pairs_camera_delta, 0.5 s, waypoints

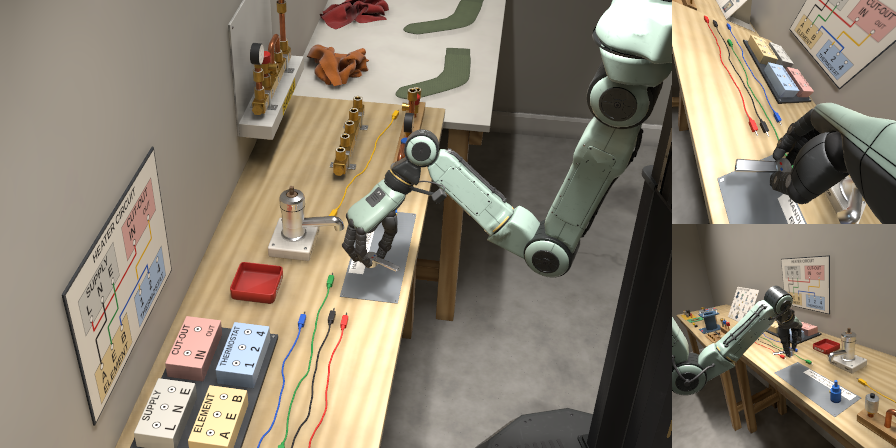R 79 68 2147, 1 79 61, -90 27 -34, 19, tips 19 37 148, 31 72 150, 7 77 150, -14 52 67. Base. Camera 1471, -1 -79 -61

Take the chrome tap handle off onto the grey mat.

position x=+6 y=+60 z=+39 rotation rx=-0.1 ry=-0.1 rz=-0.2 grip=-15 thumb thumb_x=+5 thumb_y=+38 thumb_z=-16 index index_x=-3 index_y=-19 index_z=-8 middle middle_x=+0 middle_y=-18 middle_z=-8 ring ring_x=+0 ring_y=+0 ring_z=+0
